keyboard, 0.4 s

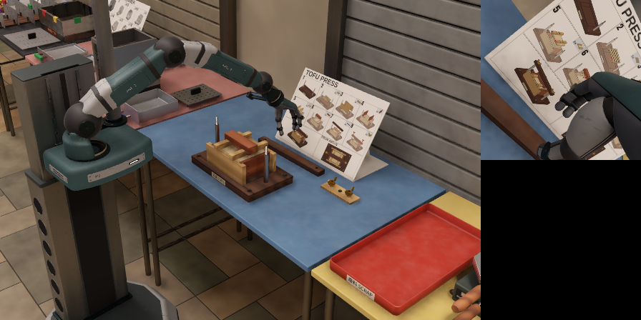R 171 1021 1953, 11 98 -15, 78 1 63, 52, tips 15 13 125, 21 80 126, 4 80 125. Base. Camera 1965, 0 51 86, 100 1 0

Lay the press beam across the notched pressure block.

> d6 f47 w4
